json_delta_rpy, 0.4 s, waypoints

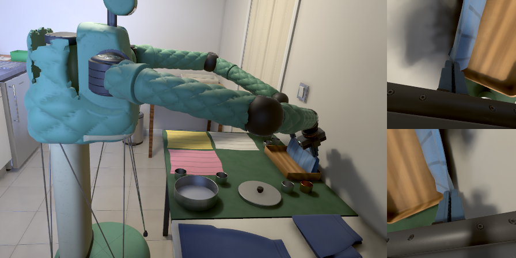R 999 -170 122, 49 14 -86, 87 -1 49, 2. L 999 48 122, 49 -14 -86, -87 0 -49, 2. Base. Camera 226 -1238 646, 16 92 -36, 99 -14 9

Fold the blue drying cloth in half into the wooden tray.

{"right": {"position": {"x": -25.2, "y": 0.8, "z": -19.8}, "rotation": {"roll": -0.4, "pitch": 1.9, "yaw": 0.0}, "grip": 0.00}, "left": {"position": {"x": -23.9, "y": 0.8, "z": -19.8}, "rotation": {"roll": 0.2, "pitch": 1.8, "yaw": 0.0}, "grip": 0.00}}
